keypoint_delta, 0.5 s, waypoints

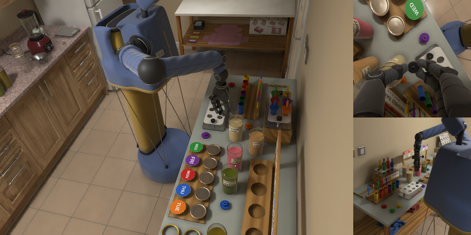R 130 1191 1310, 0 100 0, -54 0 84, 18, tips 0 -20 176, 15 21 178, -15 20 178. Base. Camera 1397, -8 68 73, 99 11 0

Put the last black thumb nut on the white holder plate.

R519513694500500521501499481t500514494i500486495m500489496 B500500500
